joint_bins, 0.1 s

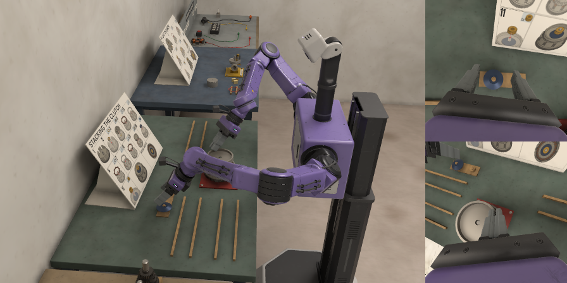R joints 135 40 63 132 66 60 52, 445 -30 120, 53 32 -78, 49 -87 -2, 3. L joints 126 52 51 109 61 58 40, 610 228 71, 61 -7 -79, -11 -99 0, 70. Torso joints 615. Base. Camera 332 1481 1065, 7 -85 -52, -100 -8 1

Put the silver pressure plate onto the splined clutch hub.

127 128 127 129 125 127 130 0 128 128 128 128 128 128 128 190 128 128 128 128
